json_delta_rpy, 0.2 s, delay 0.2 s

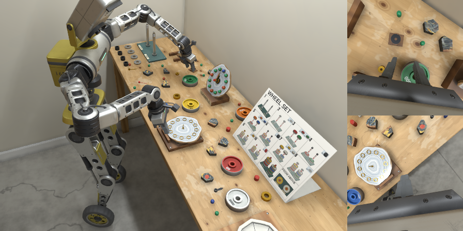R 435 -252 172, 30 1 -95, 1 -100 -1, 0. L 504 426 70, 23 26 -94, 72 -70 -2, 44. Base. Camera 541 -1175 1088, -6 74 -66, 99 10 2

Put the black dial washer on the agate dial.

{"right": {"grip": 0.01}, "left": {"position": {"x": 1.9, "y": 15.9, "z": -0.5}, "rotation": {"roll": 0.2, "pitch": -1.0, "yaw": 0.9}}}
